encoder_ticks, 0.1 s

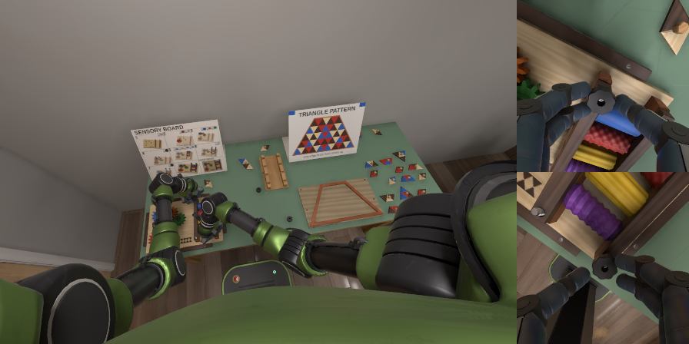R joints -48 11 70 40 -81 85, 327 154 100, 2 0 -100, 72 -70 1, 26, tips 0 -22 145, 12 21 146, -12 21 146. L joints 12 9 70 41 -75 90, 520 241 85, 0 0 -100, 37 -93 0, 23, tips 0 20 146, 12 -21 147, -12 -19 147. Torso joints 837. Base. Camera 96 -10 1025, 48 -8 -87, -16 -99 0
1503,2169,2843,2504,1128,3015,26,0,-22,145,12,21,146,-12,21,146,2180,2147,2842,2511,1198,3074,23,0,20,146,12,-21,147,-12,-19,147,837,0,0,2048

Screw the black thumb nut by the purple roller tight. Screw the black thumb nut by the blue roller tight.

1492,2259,2691,2442,965,2717,23,0,-19,146,12,18,147,-12,18,147,2172,2236,2720,2448,971,2737,6,0,10,141,12,-13,144,-12,-13,144,837,0,0,2048
